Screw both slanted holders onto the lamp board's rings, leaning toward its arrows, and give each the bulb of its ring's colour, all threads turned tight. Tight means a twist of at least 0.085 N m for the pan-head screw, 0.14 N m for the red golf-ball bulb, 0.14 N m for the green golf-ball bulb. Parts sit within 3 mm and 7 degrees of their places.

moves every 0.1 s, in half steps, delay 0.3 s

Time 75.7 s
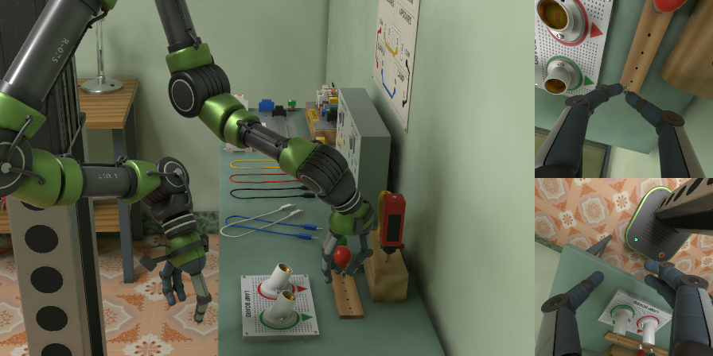C525 R462700535500600500438500578056t500463645i512536646m488536647e397608493 L536698575495600497595506531022t500511645i512490647m488453653e459627627

L395500573498468506500
L397526574496468505500
L411560564497468503500
L427584551499470504500
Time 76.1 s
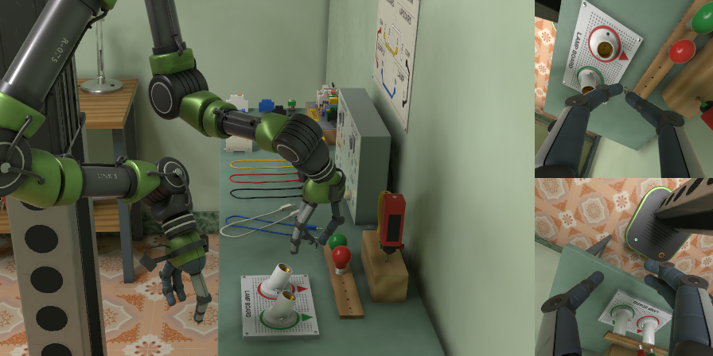C525 R462700535500600500438500578056t500463645i512536646m488536647e397608493 L520691585494600494587508549029t500511645i512490647m488438650e445632639

L448596534499472504500
L466592517499476504500
L481574504499484502500
L493554495
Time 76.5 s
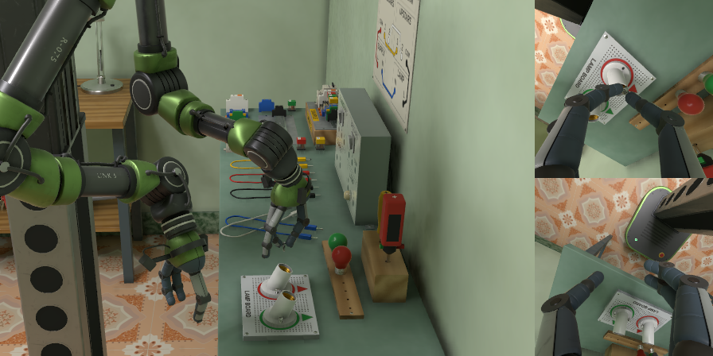C525 R462700535500600500438500578056t500463645i512536646m488536647e397607493 L506703595493599491576511564029t500511645i512490647m488438650e436633648

L498530495
hold
hold
hold
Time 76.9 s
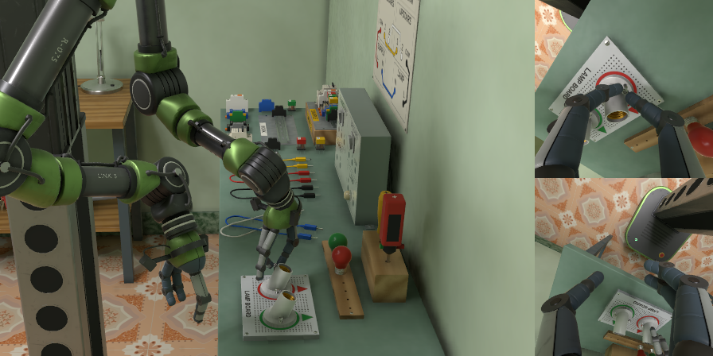C525 R462700535500600500438500578056t500463645i512536646m488536647e397608493 L504714594493599491571512570029t500511645i512490647m488438650e437633646

L500502500
L503504499
L503504499
L501504498
hold
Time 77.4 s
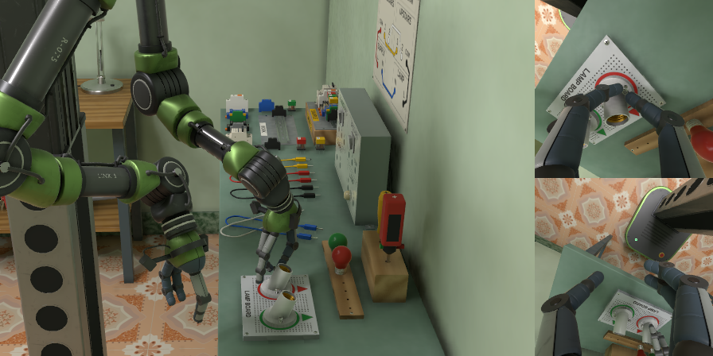C525 R462700535500600500438500578056t500463645i512536646m488536647e397608493 L504715594493599491571512569029t500511645i512490647m488438650e437633646

hold
hold
L501500503497500503500
L501502503496500505500
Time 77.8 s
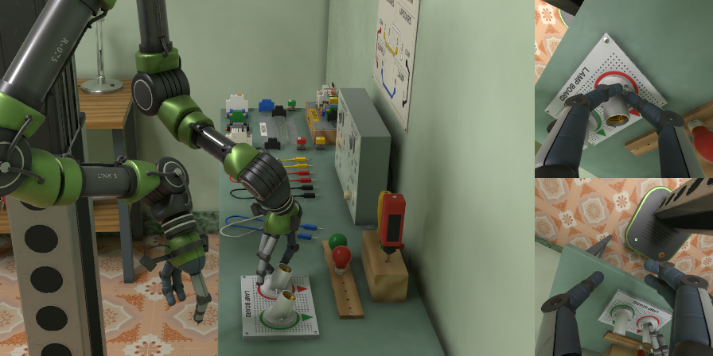C525 R462700535500600500438500578056t500463645i512536646m488536647e397608493 L504715594493599491571512569029t500511645i512490647m488438650e438633646

L502504501
L500506500
L500506500
L499508502
L499508502
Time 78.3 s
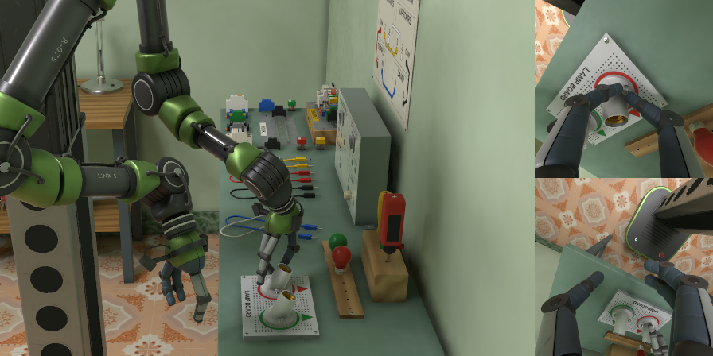C525 R462700535500600500438500578056t500463645i512536646m488536647e397608493 L504716594491599489571514569029t500511645i512490647m488438650e438633645

L497508501
hold
hold
L499500502
